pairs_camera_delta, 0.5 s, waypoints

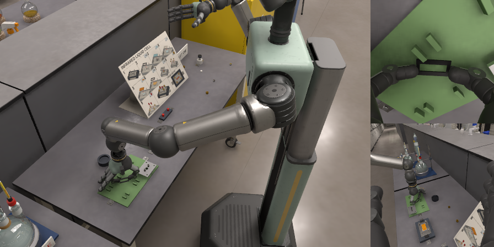R -11 -447 1454, -72 51 -46, -69 -45 57, 126, tips 0 -75 145, 23 74 147, 0 74 147, -23 74 147. L -260 241 1423, 0 74 67, 95 -22 24, 34, tips 0 28 129, 23 -95 135, 0 -24 130, -23 -99 132. Base. Camera 1146, 0 -74 -67

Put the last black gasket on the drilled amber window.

R: position x=+0 y=+0 z=+0 rotation rx=+0.1 ry=+0.0 rz=+0.0 | L: position x=+0 y=-2 z=-2 rotation rx=-0.1 ry=-0.1 rz=+0.1 grip=-15 thumb thumb_x=+0 thumb_y=-2 thumb_z=-1 index index_x=+0 index_y=+2 index_z=+1 middle middle_x=+0 middle_y=+4 middle_z=-1 ring ring_x=+0 ring_y=+6 ring_z=+5 | base forward=+0 left=+0 turn_left=+0.0
